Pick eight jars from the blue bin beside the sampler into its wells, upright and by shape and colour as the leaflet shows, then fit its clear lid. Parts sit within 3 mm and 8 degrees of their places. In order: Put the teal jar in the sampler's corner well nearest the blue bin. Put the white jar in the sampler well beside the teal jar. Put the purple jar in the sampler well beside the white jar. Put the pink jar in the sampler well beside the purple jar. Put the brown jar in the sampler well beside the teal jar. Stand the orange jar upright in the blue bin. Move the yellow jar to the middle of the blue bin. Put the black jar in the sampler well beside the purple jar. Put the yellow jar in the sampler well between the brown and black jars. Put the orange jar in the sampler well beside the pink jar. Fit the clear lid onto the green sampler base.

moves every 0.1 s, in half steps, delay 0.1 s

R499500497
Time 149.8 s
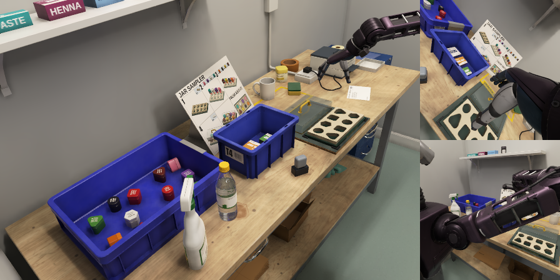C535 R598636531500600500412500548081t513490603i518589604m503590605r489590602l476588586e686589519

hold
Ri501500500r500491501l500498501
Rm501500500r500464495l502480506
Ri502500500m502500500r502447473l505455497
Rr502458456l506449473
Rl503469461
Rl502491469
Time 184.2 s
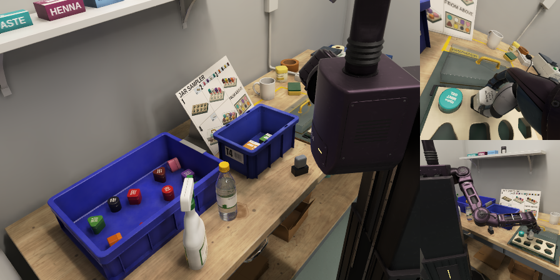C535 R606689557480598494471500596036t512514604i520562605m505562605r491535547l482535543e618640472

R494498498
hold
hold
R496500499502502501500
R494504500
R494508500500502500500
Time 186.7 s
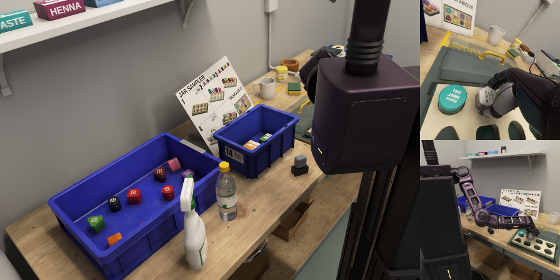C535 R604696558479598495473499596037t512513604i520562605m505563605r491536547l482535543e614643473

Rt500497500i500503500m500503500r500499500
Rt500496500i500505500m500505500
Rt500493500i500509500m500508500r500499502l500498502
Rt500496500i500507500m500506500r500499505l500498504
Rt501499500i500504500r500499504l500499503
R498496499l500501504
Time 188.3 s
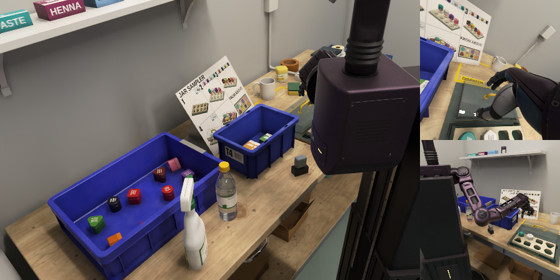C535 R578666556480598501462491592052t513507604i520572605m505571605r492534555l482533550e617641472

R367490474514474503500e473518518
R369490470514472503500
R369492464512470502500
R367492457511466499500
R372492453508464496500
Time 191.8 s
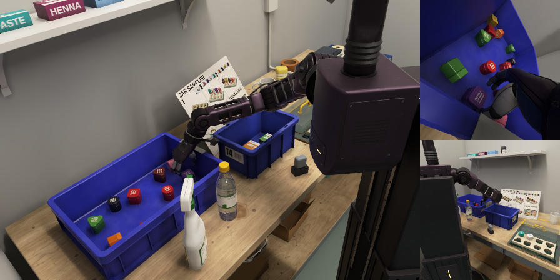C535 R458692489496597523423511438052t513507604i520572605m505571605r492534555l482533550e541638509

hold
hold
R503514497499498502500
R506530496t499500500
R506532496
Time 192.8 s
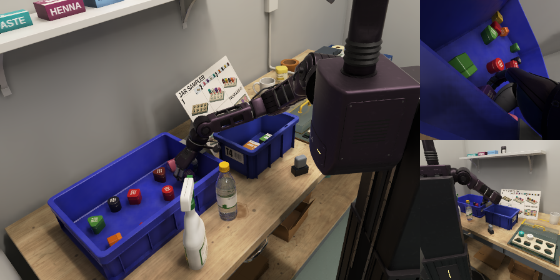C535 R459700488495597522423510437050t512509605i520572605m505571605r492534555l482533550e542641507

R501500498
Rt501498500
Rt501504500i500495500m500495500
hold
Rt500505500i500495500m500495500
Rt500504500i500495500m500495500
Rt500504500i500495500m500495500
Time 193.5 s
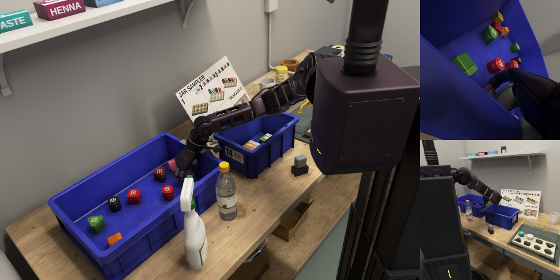C535 R459700488495597522423510437041t513512605i520566605m505566605r492534555l482533550e542641507

Rt500499500i500495500m500495500
Rt500505499i500499499m500499499
Rt501513498i499497499m500497498r500500498l500500498
Rt501520496i499494499m500494498
Ri499492499m500492498r500500497l501500498
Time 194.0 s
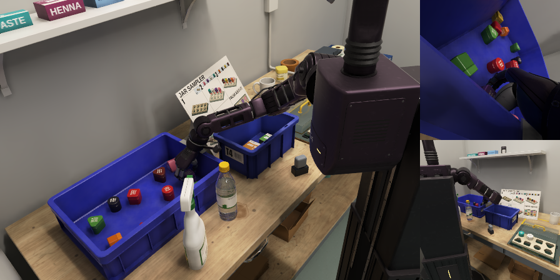C535 R459700488495597522423510437037t513514604i520564605m505564605r492534554l482533549e542641507

R501494498t501517497i499489499m500490498l501500498
R501468498499502502500r500500498
R501434498499504502500r500500498l500500498
R504398501498512506500t501518496i499491498r500500498l500500498
R505374504495520509500
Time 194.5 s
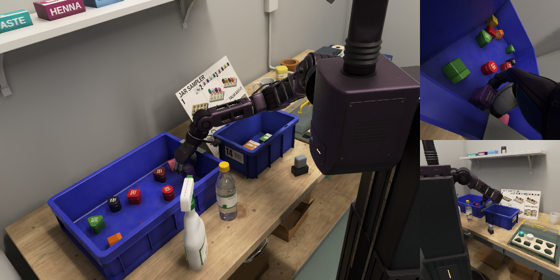C535 R459690488494597522422509439036t513514604i520563606m505563605r492534551l482533546e543638509

R510364508492524512500t501519496r500500498l500501498
R515366511490524516500
R523366520490524518500e541432541
R530370529490522518500r500501499l500501499e551434536
R540386537490520518500e561450525
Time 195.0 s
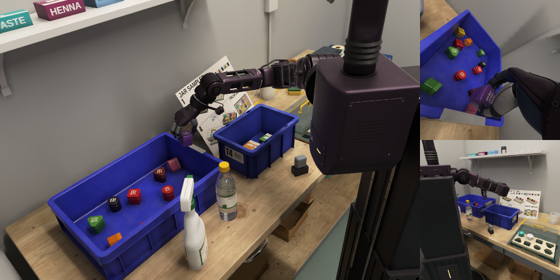C535 R463655492485597516410493457036t513514604i520563605m505563605r492534549l482534544e550623520

R547398543492520518500e568492506
R559418558494522517500r500501499l500501499e571540484
R575438578496524518500
R587466591497524516500e594558460
R594492595497524516500e598548453
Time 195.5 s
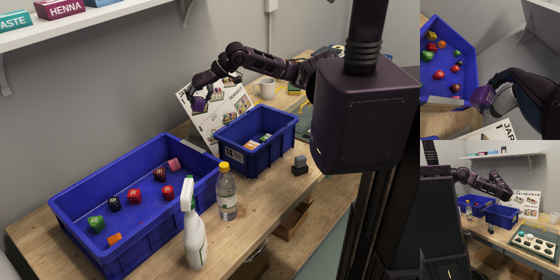C535 R478632508470595514406474476036t513514604i520563605m505563605r492535547l482535543e568625519

R598510597498524512500e593548443
R599520595499526510500e577544440
R603526590500526506500
R603530583501524504500
R604534580502524501500
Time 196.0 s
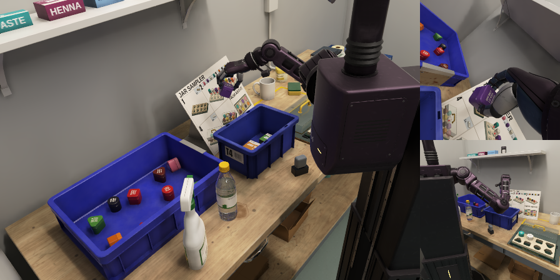C535 R504635534464591519407464498036t513514604i520563605m505563605r492535547l482535543e591637505

R610538575501526498500
R612540568500526494500
R614540564499524491500
R614544556500524487500
R616548550498524487500
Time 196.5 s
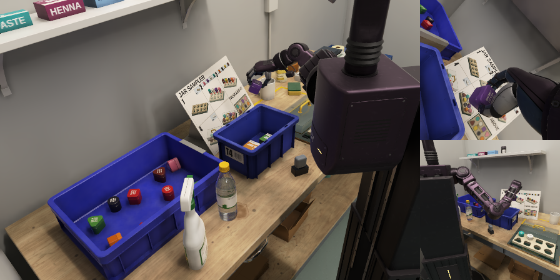C535 R534645553472593526407467518036t513514604i520563605m505563605r492535547l482535543e604640493

R617548542495524484500
R619550536494526481500
R617552527494526479500
R618554521493524478500
R619556517491524478500e513496486
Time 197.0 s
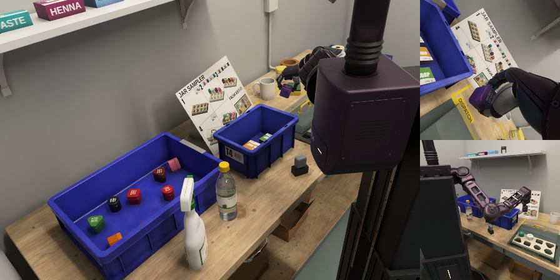C535 R566659564493596525410483540036t513514604i520563605m505563605r492535547l482535543e613637486

R616556512490524480500e508500488
R615558509489524482500e509494492
R616560508489524482500
R616564508489524483500
R612566506490524486500
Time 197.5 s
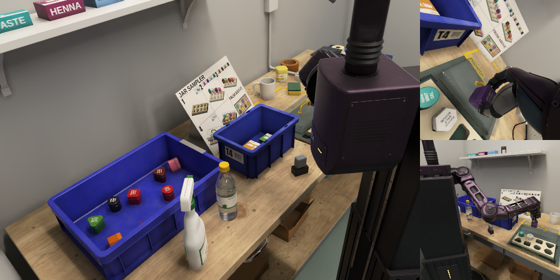C535 R599675567514598514420502559036t513514604i520563605m505563605r492535547l482535543e616635483

R587562504493518489500
R554558502498512493500
R523538499499508496500
hold
hold
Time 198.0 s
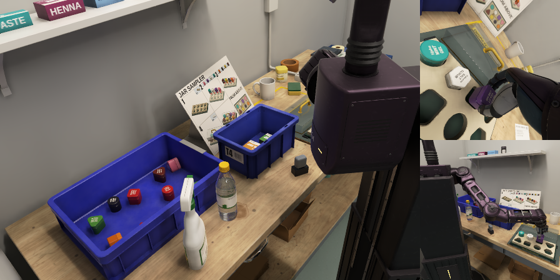C535 R616689568521597507428510569036t512514604i520563605m505563605r492535547l482535543e615635486

hold
hold
R496500499
hold
hold
hold
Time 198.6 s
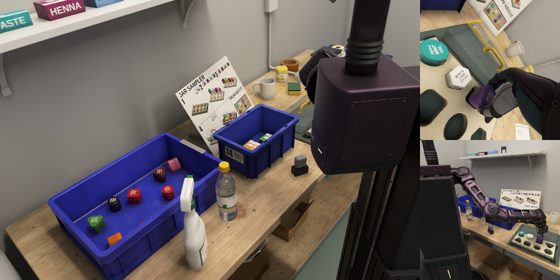C535 R616689569521597507428510569036t512514604i520563605m505563605r492535547l482535543e615635486

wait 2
R497496497
hold
R497498497
hold
R496498499
hold
R496502499501500503500
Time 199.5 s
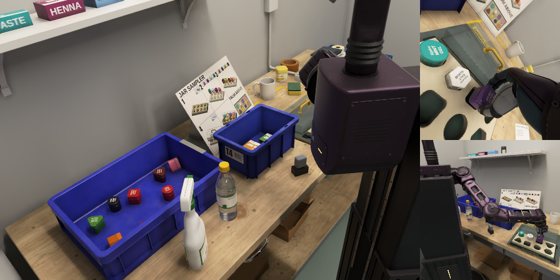C535 R616689569521597508428510569036t512514604i520563605m505563605r492535547l482535543e615635486

R496506499501502503500
R496508499501504503500
R496508499501502503500
R497508497t502518496i500491498m499491497r499501499
R497508497
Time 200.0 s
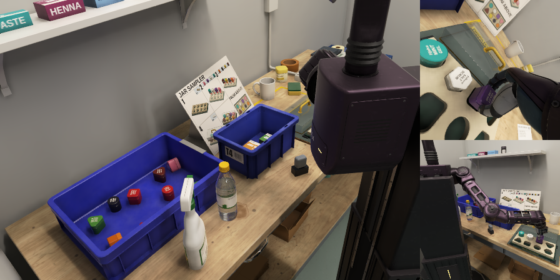C535 R615691569519598508429508570036t513514604i520563605m505563605r492535547l482535543e614636486

R497510497
R497510497
R499510497
R499510497
R496508499
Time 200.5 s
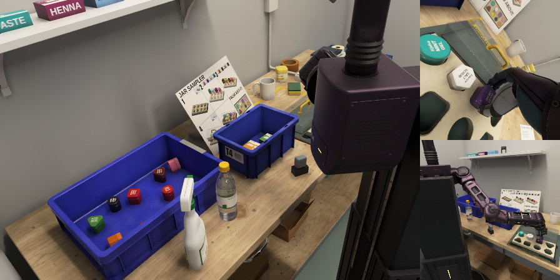C535 R615694569519598508429508570036t513514604i520563605m504563605r491536547l482535542e612637486

R496508499
hold
R499500497
hold
hold
R497498497
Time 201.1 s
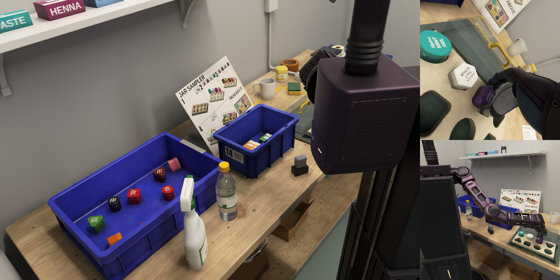C535 R615696569519598508429508570036t513514604i520563605m504563605r491536547l482535542e611637487

Rt501510499i500496500m500496499
Rt499500500i500499500m500499500
Rt500498500i500502500m500502500
Rt500496500i500504500m500504500
Rt500496500i500505500m500505500
hold
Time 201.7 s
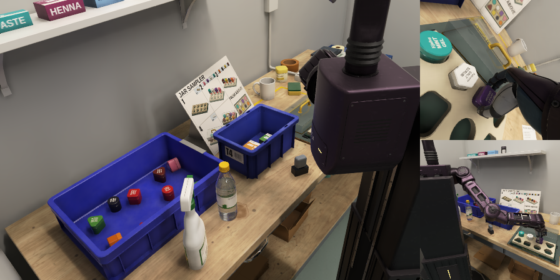C535 R615696569519598508429508570041t513511604i520565605m504565605r491536547l482535542e611638487

Rt500499500r500499503l500499503
hold
R496482499m501501500r500498506l501498505
R494454498r500500504l500500503
R477426492504492501500r500500503l500500502
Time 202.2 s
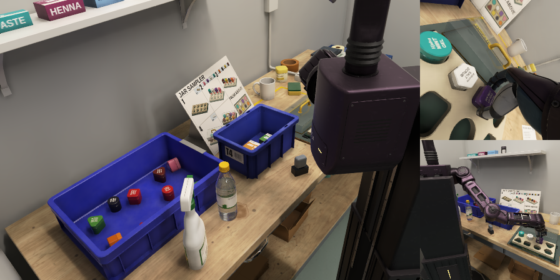C535 R615695569519598508429508570047t513509605i520569605m505569605r491535550l482534546e612637487

R446410486506478500500r500500502l500500501
R415410482508468501500l500500501
R393426479510460501500
R381440477511454504500r500500501l501500501e496506499
R376448473511452506500e489510507
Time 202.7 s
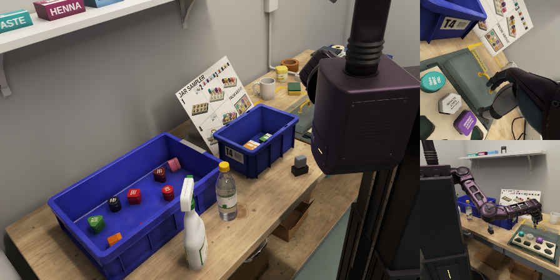C535 R599674566516597518416504554048t513509605i520569605m505569605r491534554l481534548e618634482

R375454470510450508500
R373460470509448510500
R374466468507448511500l500499501
R372470467502446511500e483484543
R373474463501446511500e478480552
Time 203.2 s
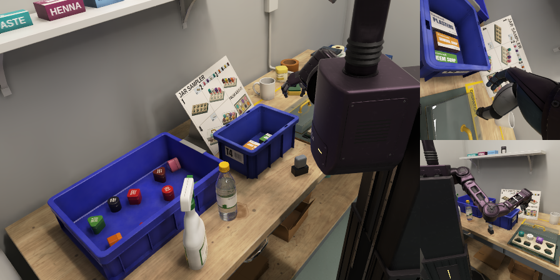C535 R566662559499595531401495511048t513509605i520569605m505569605r491534555l482533549e614636485

R372480459499444510500e468482557
R376486456496444511500e461482559
R375488451494446513500e450488561
R376490447491448514500e443486561
R378494444490450516500e438486559
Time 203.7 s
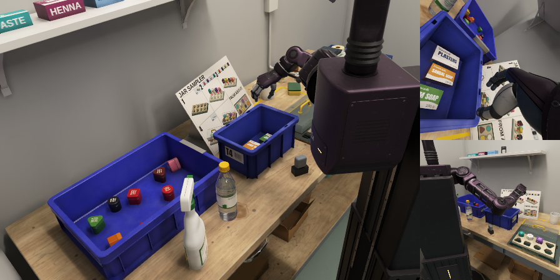C535 R533658547476595522408486463048t513509605i520569605m505569605r491534555l482533550e606631500

R379496440490452518500e428496551
R380494436487458521500e425496546
R383494433484464522500e425498540
R388494430483468524500e421510528
R391494429483472524500
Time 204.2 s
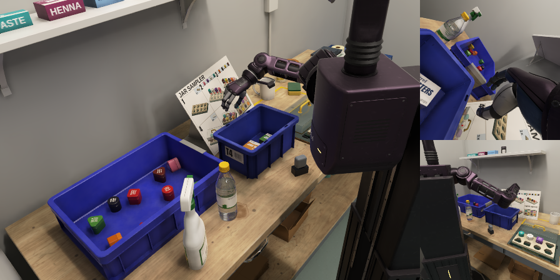C535 R501657530457590498434467432048t513509605i520569605m505569605r491534555l482533550e588629513

R388494426481478525500
R388498426482482523500
R388500424485484520500
R387506428494486513500
R383514433505488504500
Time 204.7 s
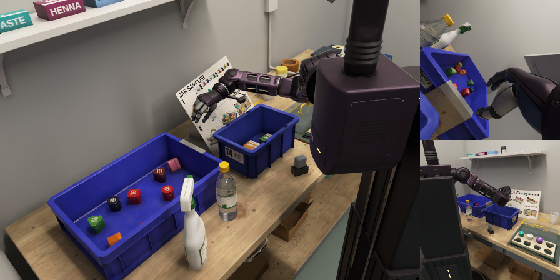C535 R472656510443578474458445428048t513509605i520569605m505569605r491534555l482533550e565636513

R393524447520490490500
R412532468537492479500
R438536490548494472500
R458536505551496469500
R471538511551494469500
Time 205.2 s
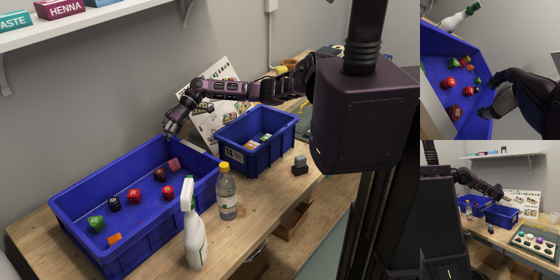C535 R447664499456589487460468414048t513509605i520569605m505569605r491534555l482533550e538633511

R478540514550492471500
R481542513549486472500
R485546512549478474500e438474477
R490550509544468481500e445478475
R495554509538458488500e457486473
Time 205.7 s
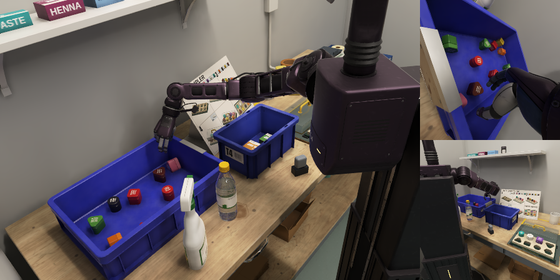C535 R442676504479594526469519407048t513509605i520569605m505569605r491534555l482533550e521626506

R499556504528458493500e465498471
R502554501516468497500
R504540499506480500500
R503518499502490501500
hold
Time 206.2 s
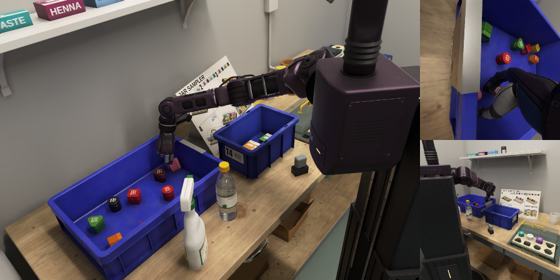C535 R441690506474588539500541409048t513509605i520569605m505569605r491534555l482533550e513626499

R503498497
hold
R503498499
hold
hold
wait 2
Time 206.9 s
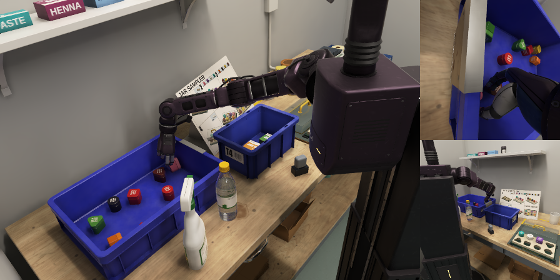C535 R441690506474588539501541409048t513509605i520569605m505569605r491534555l482533550e512626499

hold
R505498497
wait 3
Rt500504500i500497500m500496500
Rt500506500i499497500m500498500
Rt500503500m500497500
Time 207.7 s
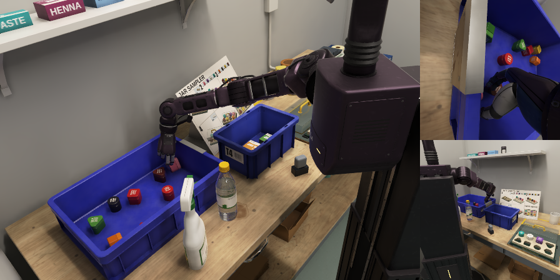C535 R441690506474588539501541409046t513510605i520568605m505569605r491534555l482533550e513626500

Rt500506500i499496500m500497500
R503502499t499500500i500499500m500499500
R503516497t500499500
R504530495
R503530497t500499500
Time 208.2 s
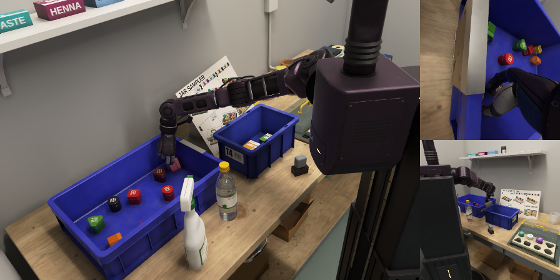C535 R441692506474588539501541409038t513514605i520565605m505565605r491534555l482533550e513627499

R503524497
R503516497
R503508499
R501502498
hold
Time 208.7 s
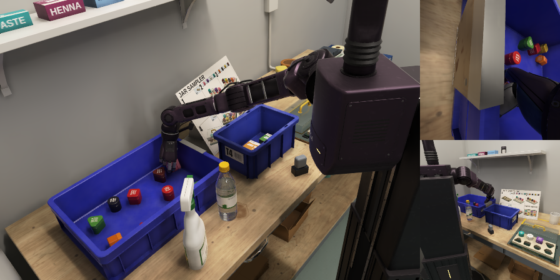C535 R442698506474588539501541409040t513513605i520565605m505566605r491534555l482533550e511629496

hold
hold
hold
R503500499
hold
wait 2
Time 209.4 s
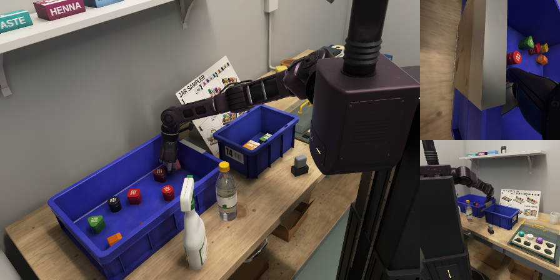C535 R441699506474588539501541409040t513513605i520565605m505566605r491534555l482533550e511629495

R503500497
hold
R503500499
R504500495
R506500489
R508500482
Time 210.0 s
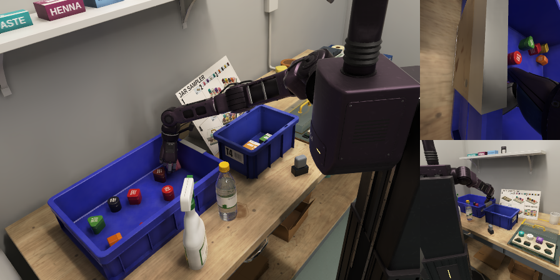C535 R442699505474588539501541409040t513513605i520565605m505566605r491534555l482533550e511629495

R513500475
R514500471
R514500471
R514500471
R514500471
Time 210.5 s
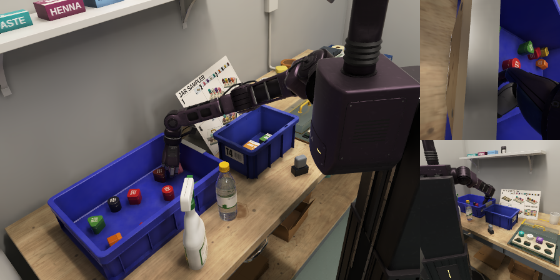C535 R445699499474588539501541409041t512512605i520565605m505566605r491534555l482533550e516631498

R514498471
R514500471
R514500471t501502500
R514500471
R514500471
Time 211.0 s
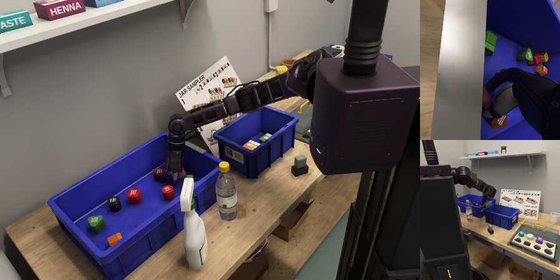C535 R448699491474588539501541409041t512512605i520565605m505566605r491534555l482533550e520633501

R512500470
R512500472
R511502479
R506502487
hold
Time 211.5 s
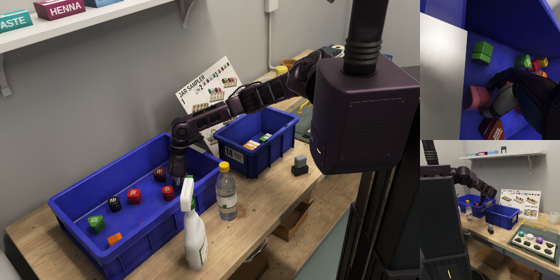C535 R451700485474588539501541409041t512512605i520565605m505566605r491534555l482533550e522634501

R501500496t502503499
hold
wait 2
Rt501502500
R501496498t501496501i500506500m500506500
R501482498500506500500t501491501i500509500m500509500
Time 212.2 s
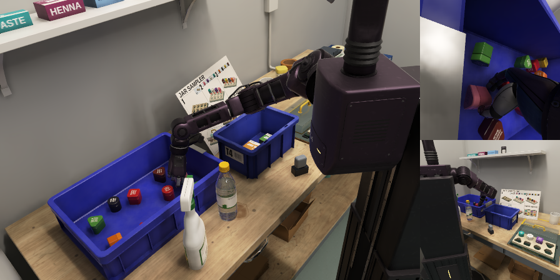C535 R451700485474588539501541409040t513513604i520565605m505566605r491534555l482533550e522634501

R501468498498514499500t501490501
R498468499493528496500t499494500
R497474501490542492500
R499480504489548490500
R500482506486550491500
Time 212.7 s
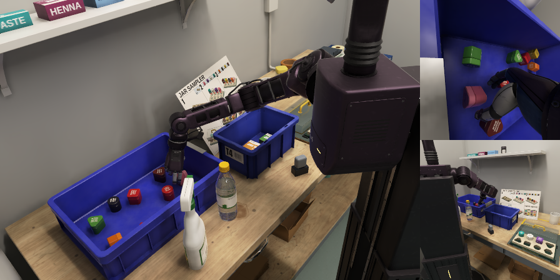C535 R451694485484591539484537408058t513504605i520574605m506574605r491534555l482533550e522633503

R501482509485550493500
R503482510487548494500
R503484510487548496500
R501490509484548497500
R502502507484548497500
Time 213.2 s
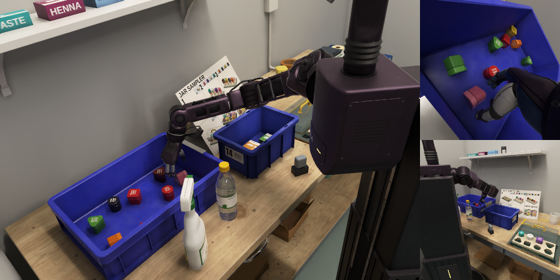C535 R452689488507595529446528420058t513504605i520574605m505575605r491534555l482533550e524632504

R500512506485548499500
R501520503489536501500
R502520501494522500500
R503512499
R501504496500502500500
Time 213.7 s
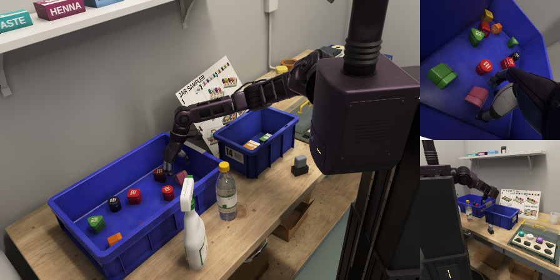C535 R452693489516598513422521442058t513504605i520574605m505575605r491534555l482533550e527634505

hold
R501498498
hold
hold
R501516498
R501532496498498499500
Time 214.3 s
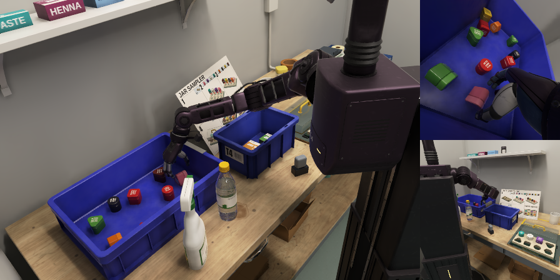C535 R452694489517598513421521442058t513504605i520574605m505575605r491534555l482533550e527635505

R501532496
R503524499
R503516499
R501510498
hold
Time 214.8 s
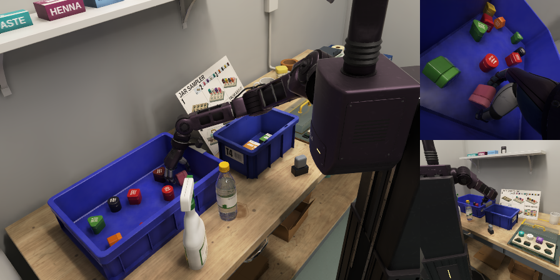C535 R452701489517598512422521441058t513504605i520574605m505575605r491534555l482533550e526637502

hold
hold
Rt500505500i500495500m500495500
hold
Ri500495500m500495500
Rt500504500i500495500m500495500
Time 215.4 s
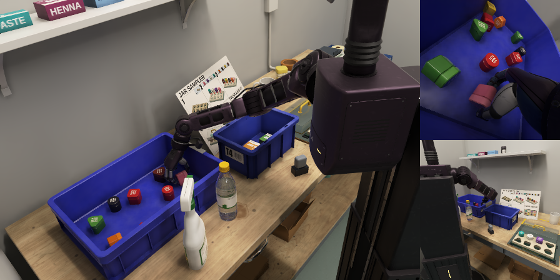C535 R452701489517598512422521441050t513508605i520570605m505570605r491534555l482533550e526637501

Rt500504500i500495500m500495500
Rt500504500i500495500m500495500
Rt500504500i500495500m500495500
Rt500499500i501500500m500495500
R503486499t500504500i500499500m500499500
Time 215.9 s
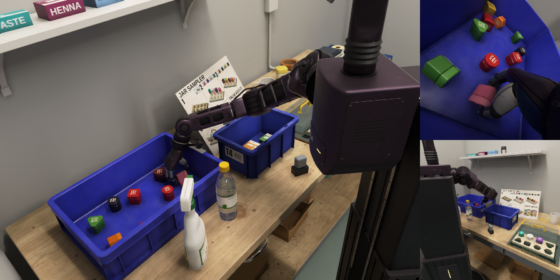C535 R452701489517598512422521441041t513510605i520564605m505564605r491534555l482533550e526637501

R503460499t501512498i500496499m500497498r500500499l500501498
R495432490499502502500t501520497i499492499m500494498r500500498l501500498
R484416473499506502500i499491499m499492498l501500498
R464426450500514500500t501518496i499489498m499489497r500500498l501500498
R445456424501524498500t501517497r500500498
